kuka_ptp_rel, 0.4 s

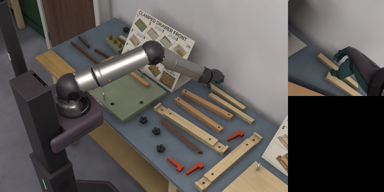R joints 22 76 6 54 -109 -19 85, 785 -155 71, 20 4 -98, 97 15 21, 32, tips 15 23 124, 24 70 126, 6 71 125, -10 40 66, -21 39 60. Torso joints 830. Base. Camera -436 -1007 1440, 46 53 -71, 75 -66 0

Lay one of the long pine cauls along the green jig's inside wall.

PTP_REL {A1 -4.36, A2 4.33, A3 -9.06, A4 -7.66, A5 -2.16, A6 -0.57, A7 14.49}
GRIP(32.5)
